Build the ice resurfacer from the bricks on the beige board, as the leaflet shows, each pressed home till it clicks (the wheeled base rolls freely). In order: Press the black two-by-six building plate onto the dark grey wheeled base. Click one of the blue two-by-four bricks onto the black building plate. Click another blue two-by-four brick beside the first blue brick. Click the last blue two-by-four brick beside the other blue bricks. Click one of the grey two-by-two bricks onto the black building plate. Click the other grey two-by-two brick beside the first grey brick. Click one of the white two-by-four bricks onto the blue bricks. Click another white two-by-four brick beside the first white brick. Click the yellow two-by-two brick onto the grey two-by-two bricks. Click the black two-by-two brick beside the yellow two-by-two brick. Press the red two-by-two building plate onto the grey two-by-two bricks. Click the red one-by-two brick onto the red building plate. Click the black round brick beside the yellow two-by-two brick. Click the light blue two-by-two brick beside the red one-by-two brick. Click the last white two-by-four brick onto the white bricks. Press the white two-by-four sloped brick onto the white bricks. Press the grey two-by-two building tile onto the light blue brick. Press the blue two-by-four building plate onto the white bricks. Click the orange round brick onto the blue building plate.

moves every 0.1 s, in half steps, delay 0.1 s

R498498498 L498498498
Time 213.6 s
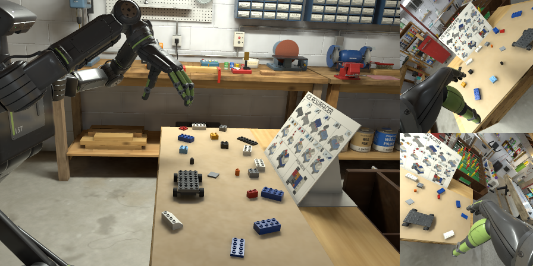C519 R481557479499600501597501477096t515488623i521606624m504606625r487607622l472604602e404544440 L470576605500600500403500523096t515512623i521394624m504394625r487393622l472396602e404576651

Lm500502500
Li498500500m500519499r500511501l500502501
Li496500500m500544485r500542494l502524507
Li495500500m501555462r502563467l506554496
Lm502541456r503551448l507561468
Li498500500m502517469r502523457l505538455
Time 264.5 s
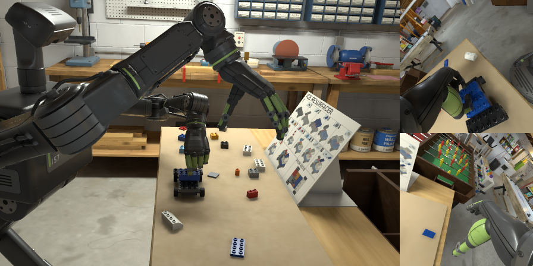C519 R528557425499600501597501476096t515488623i521606624m504606625r487607622l472604602e450544388 L497622504501600499497501600008t518469607i518438608m506455563r490458556l478458551e462595589

L496508501
L498506500
hold
hold
hold
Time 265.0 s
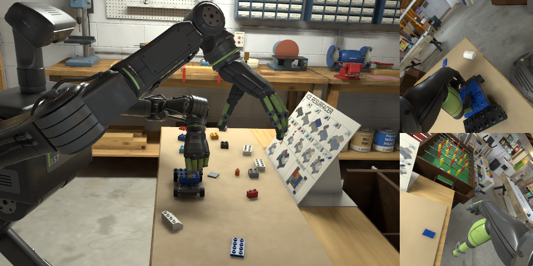C519 R527557425499600501597501476096t515488623i521606624m504606625r487607622l472604602e450544388 L497624504501600499497501600008t518469606i518438608m506455563r490458556l478458551e461596590

hold
hold
L498510500
L498520500
L498526500
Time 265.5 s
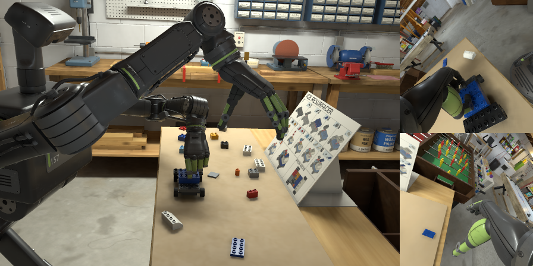C519 R527557425499600501597501476096t515488623i521606624m504606625r487607622l472604602e450544388 L497624504501600498497502600008t518469606i518437608m506455563r490458556l478458551e461596590

L498530500
L498528502
L498524502
L499512504
L498500502
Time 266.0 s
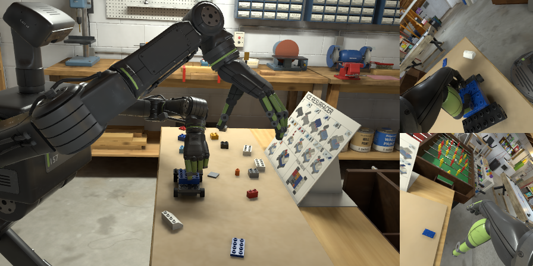C519 R527557425499600501597501476096t515488623i521606624m504606625r487607622l472604602e450544388 L497625503502600499497501600008t518469605i518437607m506455563r490458556l478458551e461596590

L498498502
L498498500
hold
hold
Li501508496r500499500
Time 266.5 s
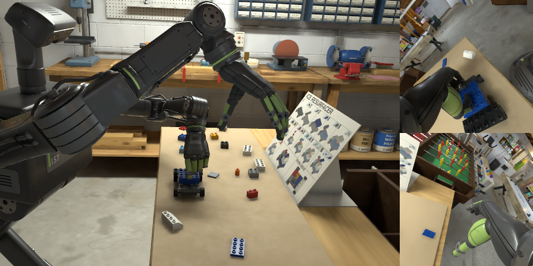C519 R528557425499600501597501476096t515488623i521606624m504606625r487607622l472604602e450544388 L497624504501600499497501600008t518469606i518438608m506455563r490458556l478458551e461596590

Lt500495498i501506497
Lt500498499i500502499r500500499
Lt500501500i500499500r500501500
L500498498t500504501i500497500
hold
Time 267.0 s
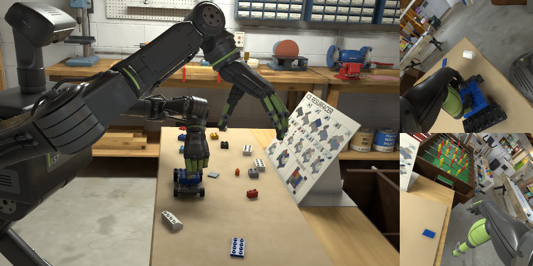C519 R528557425499600501597501476096t515488623i521606624m504606625r487607622l472604602e450544388 L497625504501600499497501600009t518469606i518437608m506455563r490458556l478458551e461596590

Lt500503500
L498496498
L498490498502500502500
L498484498t499500500i500499500m500500501l500500501
L498488498m500501505r500502503l500501501
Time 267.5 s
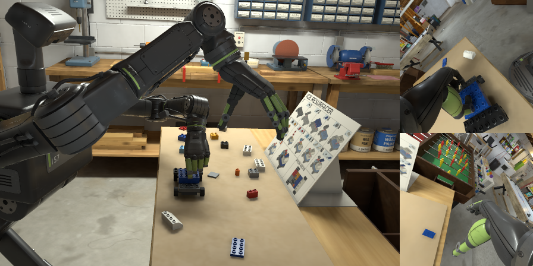C519 R528557425499600501597501476096t515488623i521606624m504606625r487607622l472604602e450544388 L497623504500600500497500600013t518473606i518435608m506455563r490458556l478458551e462596590

Lt500499500m500501506r500501506l501502505
Lm500500506r500501505l500501503
Lm500500506l501501505
Lm500501505r500500502l501501504
Lm500501504r500500502
